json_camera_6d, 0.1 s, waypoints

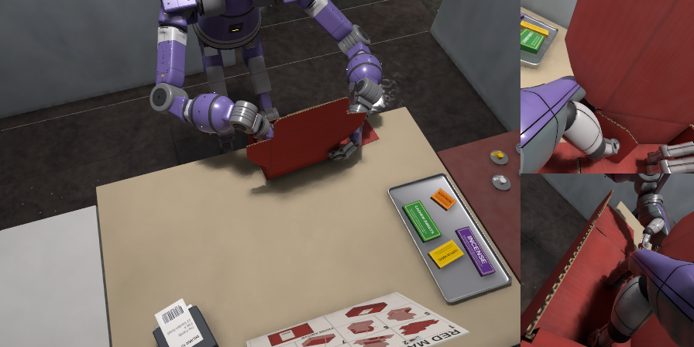R 65 -70 1293, 8 66 75, 97 -24 11, 75, tips 13 1 124, 20 91 125, 4 91 125, -13 92 122. L 216 -79 1254, -82 52 25, -37 -81 45, 24, tips 14 -27 124, 21 -66 125, 4 -66 125, -13 -65 122. Base. Camera 1889, -2 -52 -86
{"right": {"position": [0.065, -0.070, 1.293], "rotation": [-0.249, -0.716, 0.652, 0.965, -0.239, 0.106], "gripper": 0.075, "thumb": [0.013, 0.001, 0.124], "index": [0.020, 0.091, 0.125], "middle": [0.004, 0.091, 0.125], "ring": [-0.013, 0.092, 0.122]}, "left": {"position": [0.216, -0.079, 1.254], "rotation": [-0.442, -0.275, -0.854, -0.373, -0.809, 0.454], "gripper": 0.024, "thumb": [0.014, -0.027, 0.124], "index": [0.021, -0.066, 0.125], "middle": [0.004, -0.066, 0.125], "ring": [-0.013, -0.065, 0.122]}, "base": [0.000, 0.000, 0.000]}

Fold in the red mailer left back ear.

{"right": {"position": [0.064, -0.063, 1.303], "rotation": [-0.252, -0.721, 0.645, 0.966, -0.231, 0.118], "gripper": 0.073, "thumb": [0.015, 0.003, 0.124], "index": [0.021, 0.091, 0.125], "middle": [0.004, 0.091, 0.125], "ring": [-0.013, 0.092, 0.122]}, "left": {"position": [0.210, -0.072, 1.251], "rotation": [-0.444, -0.275, -0.853, -0.374, -0.808, 0.455], "gripper": 0.021, "thumb": [0.015, -0.032, 0.122], "index": [0.020, -0.064, 0.124], "middle": [0.004, -0.066, 0.124], "ring": [-0.013, -0.065, 0.122]}, "base": [0.000, 0.000, 0.000]}
